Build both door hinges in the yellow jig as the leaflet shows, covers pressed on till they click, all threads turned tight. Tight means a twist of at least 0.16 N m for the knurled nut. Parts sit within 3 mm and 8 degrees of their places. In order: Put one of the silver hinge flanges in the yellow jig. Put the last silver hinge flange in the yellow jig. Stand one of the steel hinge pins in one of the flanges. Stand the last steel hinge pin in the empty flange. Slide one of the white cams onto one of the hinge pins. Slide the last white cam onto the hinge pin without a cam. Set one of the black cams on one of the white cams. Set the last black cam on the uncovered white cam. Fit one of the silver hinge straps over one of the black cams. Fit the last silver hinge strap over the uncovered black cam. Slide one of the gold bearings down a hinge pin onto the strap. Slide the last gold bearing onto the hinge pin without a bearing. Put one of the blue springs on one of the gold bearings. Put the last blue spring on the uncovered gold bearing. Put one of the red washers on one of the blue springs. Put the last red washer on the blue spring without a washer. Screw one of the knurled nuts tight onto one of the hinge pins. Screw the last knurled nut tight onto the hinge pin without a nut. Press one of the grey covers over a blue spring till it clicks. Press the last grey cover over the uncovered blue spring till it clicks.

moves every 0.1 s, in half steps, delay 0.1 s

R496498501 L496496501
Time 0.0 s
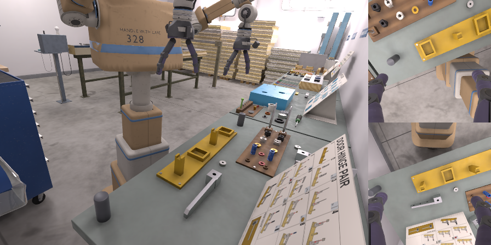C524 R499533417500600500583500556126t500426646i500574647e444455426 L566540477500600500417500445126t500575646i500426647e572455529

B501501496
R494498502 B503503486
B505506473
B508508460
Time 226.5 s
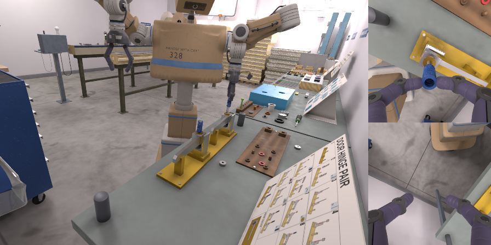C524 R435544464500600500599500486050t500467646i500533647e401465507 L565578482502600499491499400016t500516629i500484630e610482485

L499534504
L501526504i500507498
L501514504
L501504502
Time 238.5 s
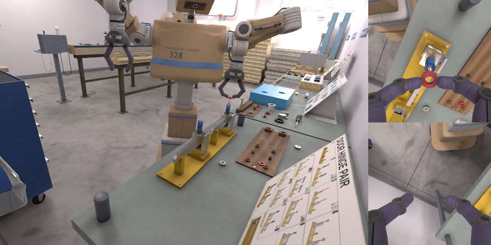C524 R435544464500600500599500486050t500467646i500533647e401465506 L565574482499600501600501492019t500518630i500482630e614484486

L499520504
L499518503
L501518502
L501518502498500501500
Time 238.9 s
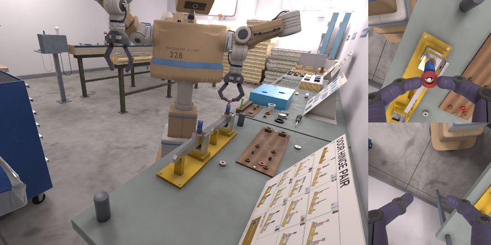C524 R435544464500600500599500486050t500467646i500533647e401465506 L565579482499600502600501492019t500518630i500482630e613487484

L499516504
L499508503
L501500502
hold
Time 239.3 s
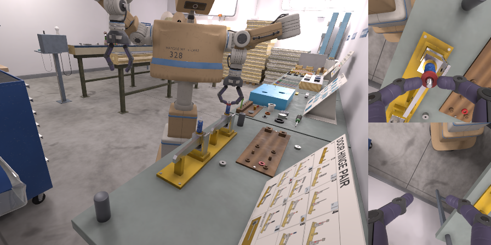C524 R435544464500600500599500486050t500467646i500533647e401465506 L565583482499600501600501491019t500518630i500482630e613490483

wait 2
Lt500499500i500501500
Lt500501500i500499500
Lt500504500i500497500
Lt500506500i500494500
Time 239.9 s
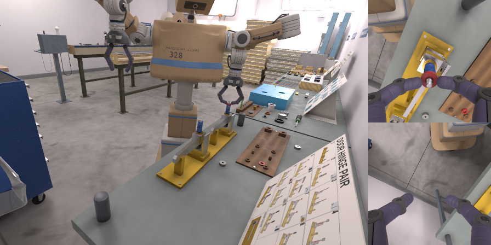C524 R435544464500600500599500486050t500467646i500533647e401465506 L565582482499600501600501491019t500518630i500482631e613490483

Lt500507500i500493500
Lt500505500i500494500
hold
hold
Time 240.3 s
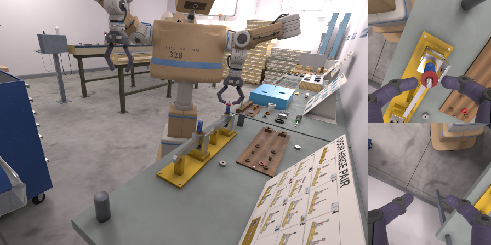C524 R435544464500600500599500486050t500467646i500533647e401465506 L565582482499600501600501492033t500525630i500476631e613490483

hold
L501496502
L501484502
L501468502
L499454504
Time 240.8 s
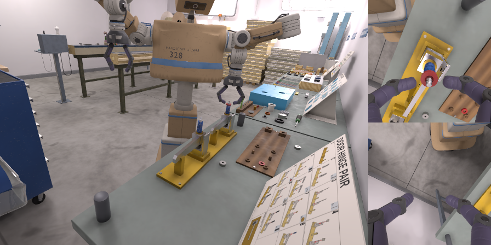C524 R435544464500600500599500486050t500467646i500533647e401465506 L565581482499600501600501491036t500526630i500474631e613489484

L501448502e504462520
L504456499
L508470493
L515482483500498500500
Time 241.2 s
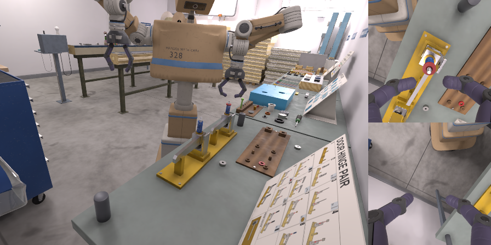C524 R435544464500600500599500486050t500467646i500533647e401465507 L565572482499600501600501491036t500526630i500474631e615482488

L523490474500496500500e512492513
L531496465500496500500e511490513
L535500459500496500500e512496511
L530502463500496500500e510506505
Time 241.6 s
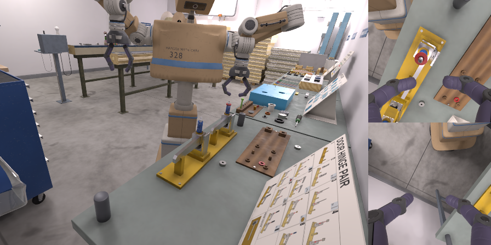C524 R435544464500600500599500486050t500467646i500533647e401465506 L569570476499600501600501493036t500526630i500474631e618480490

L524502471
L515502487
L504500499497500499500
L499498503
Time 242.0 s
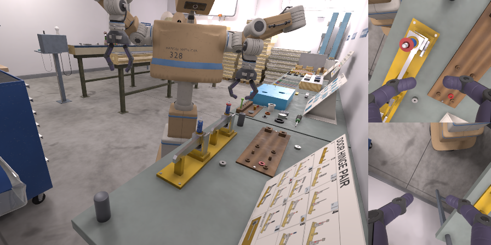C524 R435544464500600500599500486050t500467646i500533647e401465507 L575571470499600502600502495036t500526630i500474631e620482492

L499496503
B501500500
B506496500
B515491500
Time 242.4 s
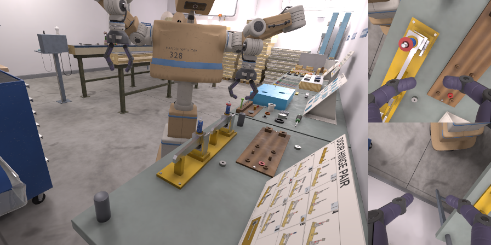C524 R435544464500600500599500486050t500467646i500533647e401465506 L574571470499600501600501495036t500526630i500474631e620482491

B524485500
B530482500
B531481500
B527484500
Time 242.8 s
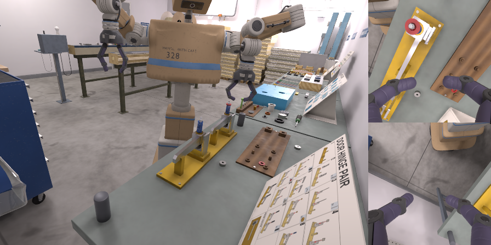C524 R429544455500600500599500486050t500467646i500533647e396465497 L569571461499600501600501495036t500526630i500474631e614482482

B519488500
hold
hold
hold
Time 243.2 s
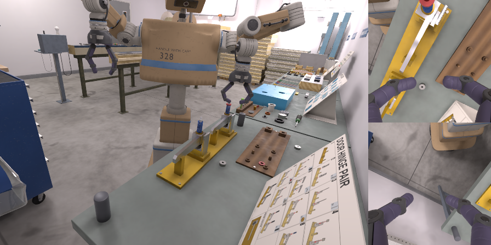C524 R423545447500600500599500486050t500467646i500533647e390465490 L563571452499600501600501495036t500526630i500474631e609481475

hold
hold
hold
hold
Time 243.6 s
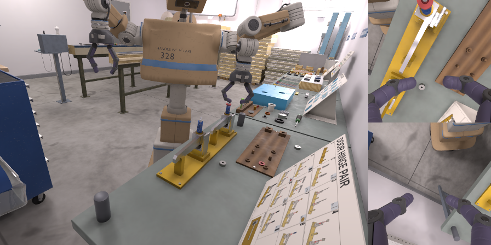C524 R424544447500600500599500486050t500467646i500533647e390465490 L564571453499600501600501495036t500526630i500474631e609482475

hold
hold
hold
L502500499
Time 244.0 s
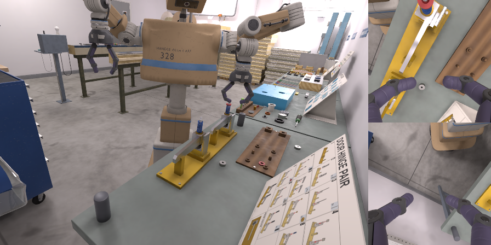C524 R424544448500600500599500486050t500467646i500533647e390465490 L564571453499600501600501495036t500526630i500474631e609482475

L510510491
L519524479500498500500
L528540468500496500500
L537552457500496500500
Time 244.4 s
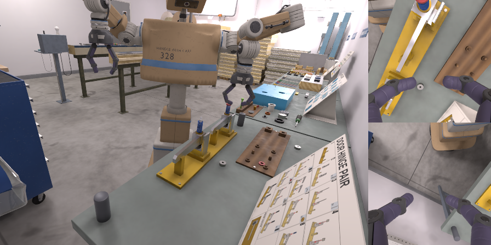C524 R424544448500600500599500486050t500467646i500533647e390465490 L566575450499600501600501496036t500526630i500474631e610485474

L545564444497494499500
L553574437497492499500
L559582429497490499500
L561582428496490499500
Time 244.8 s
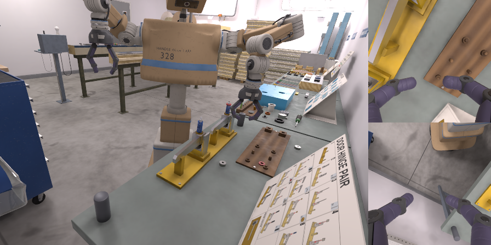C524 R424544447500600500599500486050t500467646i500533647e390465490 L576589437499600502600501501036t500526630i500474631e610496469

L558580431496490499500e484566476
L551572437496492499500e478572478
L544562446497494499500e471566476
L535550457497496499500e467550481
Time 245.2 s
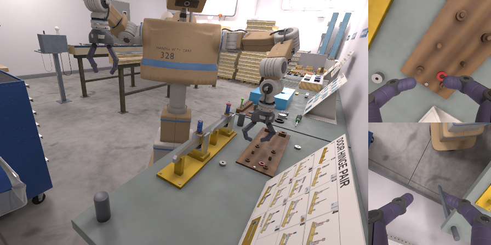C524 R424544447500600500599500486050t500467646i500533647e390465490 L588606423499600501600501507036t500526630i500474631e605509465

L524534469
L516522478
L509512489
hold
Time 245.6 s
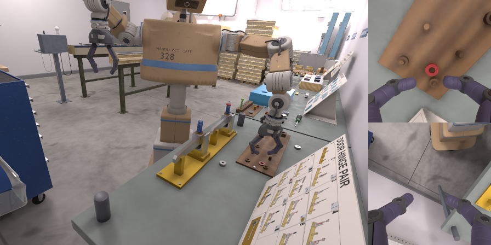C524 R424544447500600500599500486050t500467646i500533647e390465490 L593613416500600501600500509036t500526630i500474631e601515462

hold
hold
L499508503
L499520504497498499500
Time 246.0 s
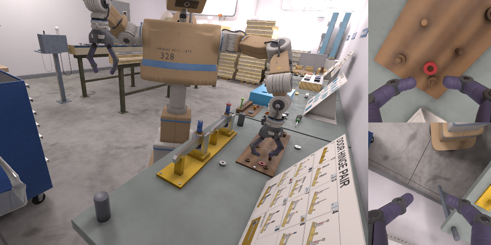C524 R424544448500600500599500486050t500467646i500533647e390465490 L593614416500600500600500509036t500526630i500474631e601515462

L501528504
L501528504
L499526504
L499522503
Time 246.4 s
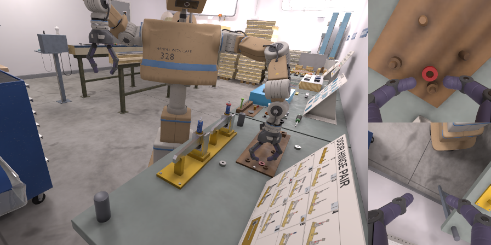C524 R424544447500600500599500486050t500467646i500533647e390465490 L593620416500600500600500509036t500526630i500474631e600519462

L499516503
L499510503
L499504503
hold
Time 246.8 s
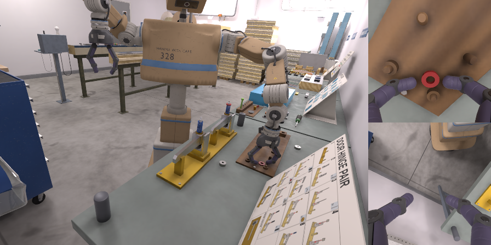C524 R424544447500600500599500486050t500467646i500533647e390465490 L593624416500600500600500509036t500526630i500474631e599522462

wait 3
L501498504
hold
hold
Lt500492500i500506500
Lt500487500i500512500
Li500512500
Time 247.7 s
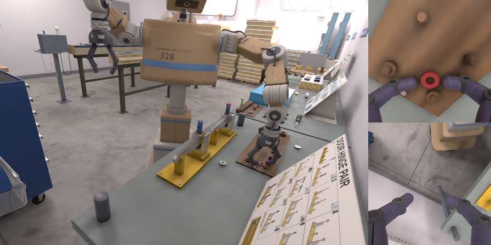C524 R424544448500600500599500486050t500467646i500533647e390465490 L593624416500600499600500509034t500525630i500475630e599522462

Lt500501499i500501499
Lt500501498i500503497
L499500503
Lt500498499i500504498
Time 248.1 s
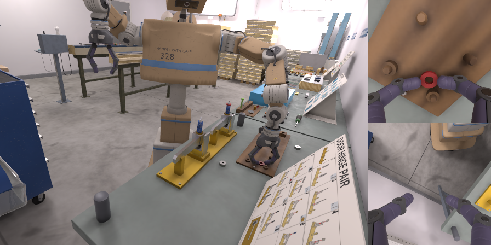C524 R424544448500600500599500486050t500467646i500533647e390465490 L593624416500600499600500509022t500519630i500481630e599522462

Lt500497500
L499498504i500503500
hold
L499500504
Lt500498499i500504499
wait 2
L499496503
hold
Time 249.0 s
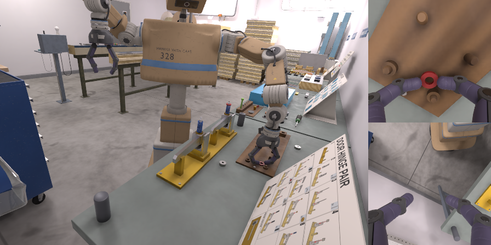C524 R424544448500600500599500486050t500467646i500533647e390465490 L593624416500600499600500509020t500518629i500482629e598522462

L501492504
L501486504e501502502
L499482504e502500499
L499480504t500497499e501492502
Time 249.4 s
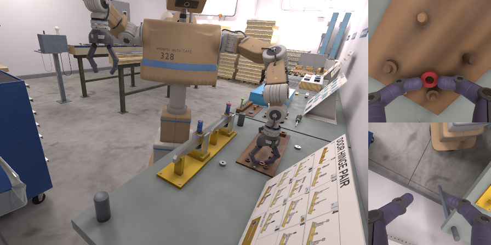C524 R424544447500600500599500486050t500467646i500533647e390465490 L593623416500600499600500509020t500518629i500482630e599522462

L499472503e502490499
L499464503e503480501
L497456505e504472501
L493442504500502500500e507466502
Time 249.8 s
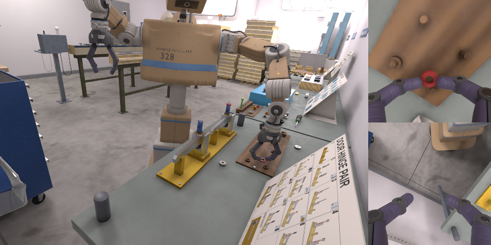C524 R424544447500600500599500486050t500467646i500533647e390465490 L593618416500600499600500509020t500518629i500482630e601519463

L479436507500506500500
L462434506500510500500
L444434507502516499500
L430432510502522499500
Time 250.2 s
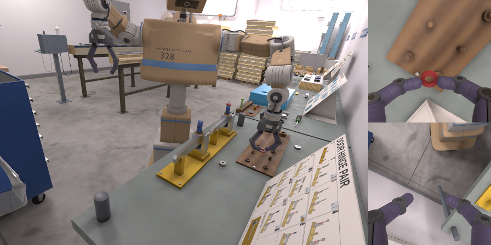C524 R424544448500600500599500486050t500467646i500533647e390465490 L588604416500600498600500504019t500518629i500482630e603509463

L413430511502528499500e464452486
L401428513500534500500e448450483
L395430514502538499500e440452483
L389430514503538501500
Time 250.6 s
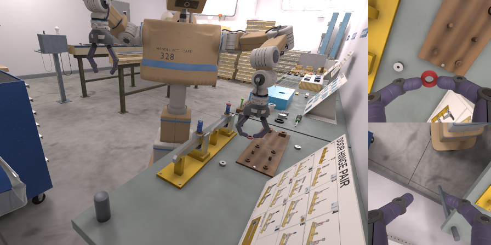C524 R424544447500600500599500486050t500467646i500533647e390465490 L572592418501600499599499486019t500518629i500482630e598501462

L391434514503538501500e422454487
L390434512501538502500e415452491
L393436513500534500500e411450499
L397440514500530500500e409456504
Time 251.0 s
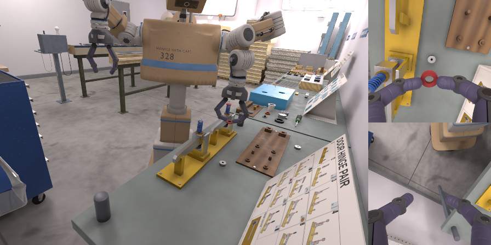C524 R424544447500600500599500486050t500467646i500533647e390465490 L549578420500600499591499459019t500518629i500482630e583491459

L407452513503524501500
L420466511501516502500
L439486507501508502500
L454502506
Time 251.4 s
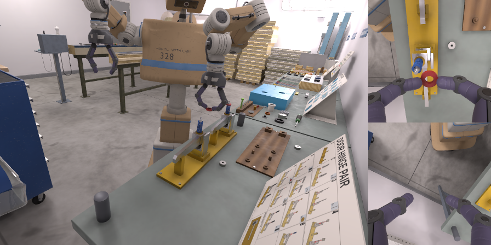C524 R424544448500600500599500486050t500467646i500533647e390465490 L529568422500600499583499444019t500518629i500482630e566484460

L475518506
L491524505
L501516504
hold
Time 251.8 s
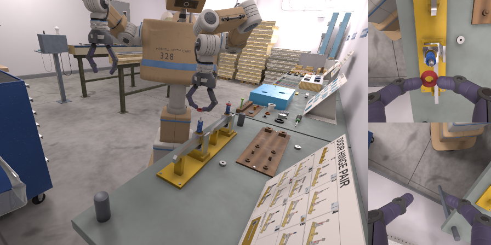C524 R424544447500600500599500486050t500467646i500533647e390465490 L522571423500600500582500443019t500518629i500482630e560486460

hold
hold
hold
hold
L507498502
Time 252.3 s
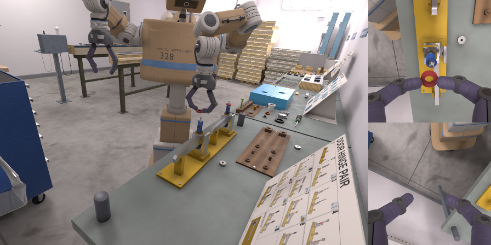C524 R424544448500600500599500486050t500467646i500533647e390465490 L522572423500600500582500443019t500518629i500482630e561487460

hold
hold
hold
L507506508498502501500
L512512511497502503500
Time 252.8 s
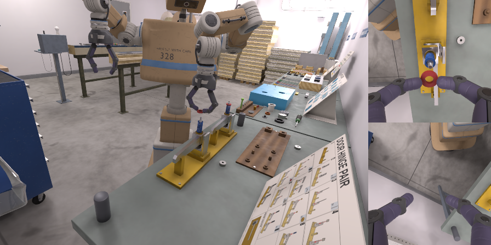C524 R424544448500600500599500486050t500467646i500533647e390465490 L523572423500600500582500443019t500518629i500482630e561487460

L512516511
L509516508499498503500
L504518505
L502518506
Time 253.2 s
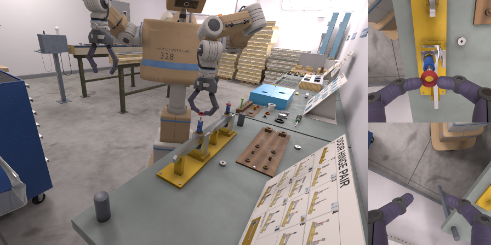C524 R424544448500600500599500486050t500467646i500533647e390465490 L524576424498600498582500442019t500518629i500482630e565488459

L501518504
L503520503
L503518503
L503516501
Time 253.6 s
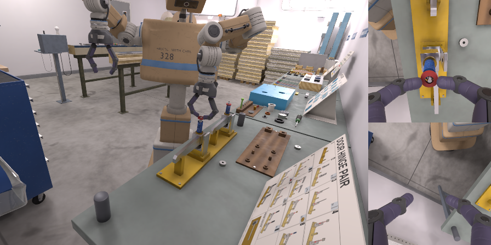C524 R424544448500600500599500486050t500467646i500533647e390465490 L524580424498600498582500443019t500518629i500482630e566491458

hold
L503502503
hold
hold
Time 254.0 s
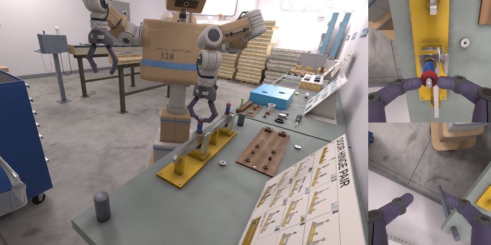C524 R424544447500600500599500486050t500467646i500533647e390465490 L524583424498600498582500443019t500518629i500482630e566493457

Li500503500
Lt500499500i500501500
Lt500501500i500499500
Lt500504500i500497499
